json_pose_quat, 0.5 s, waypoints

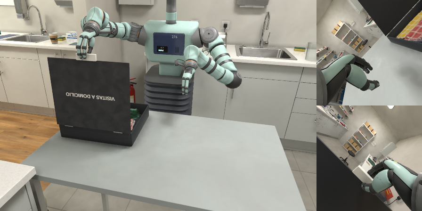R 718 -220 373, 42 -1 -91, 91 -2 42, 16, tips 13 26 103, 18 53 105, 4 56 104. L 463 141 162, 17 -1 -98, -98 2 -17, 33, tips 13 -17 105, 18 -62 105, 4 -62 105. Base. Camera 1542 219 598, -89 -17 -43, -19 98 1
{"right": {"position": [0.718, -0.220, 0.373], "rotation": [0.153, 0.696, 0.685, 0.151], "gripper": 0.016, "thumb": [0.013, 0.026, 0.103], "index": [0.018, 0.053, 0.105], "middle": [0.004, 0.056, 0.104]}, "left": {"position": [0.463, 0.141, 0.162], "rotation": [0.060, -0.698, 0.711, -0.063], "gripper": 0.033, "thumb": [0.013, -0.017, 0.105], "index": [0.018, -0.062, 0.105], "middle": [0.004, -0.062, 0.105]}, "base": [0.000, 0.000, 0.000]}

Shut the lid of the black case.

{"right": {"position": [0.689, -0.219, 0.372], "rotation": [0.148, 0.696, 0.686, 0.149], "gripper": 0.021, "thumb": [0.013, 0.023, 0.104], "index": [0.018, 0.056, 0.106], "middle": [0.004, 0.056, 0.105]}, "left": {"rotation": [0.059, -0.699, 0.710, -0.065], "thumb": [0.012, -0.016, 0.105], "middle": [0.003, -0.062, 0.105]}}
